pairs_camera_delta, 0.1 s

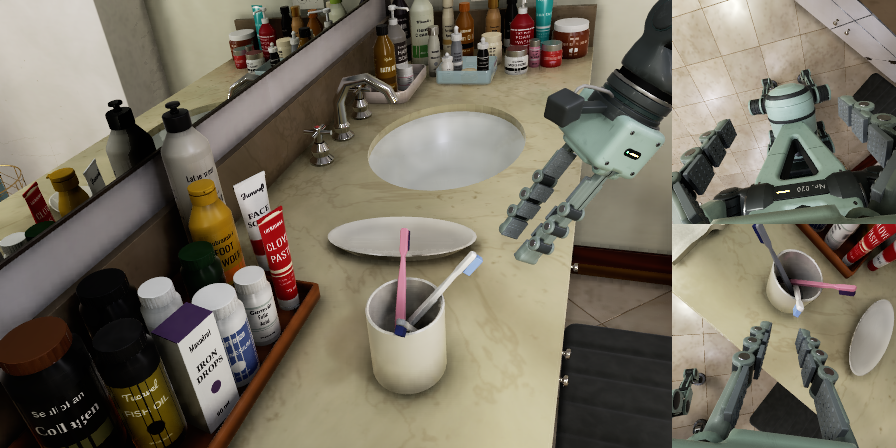R 208 11 634, -43 75 51, -16 -62 77, 32. L 413 204 163, 12 84 53, -39 -45 80, 116. Camera 559, -13 -84 -53

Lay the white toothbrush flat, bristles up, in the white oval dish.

R: position x=-5 y=+11 z=+12 rotation rx=-1.4 ry=-3.5 rz=+13.5 grip=-1 | L: position x=+8 y=+8 z=-15 rotation rx=-0.1 ry=+0.1 rz=-0.1
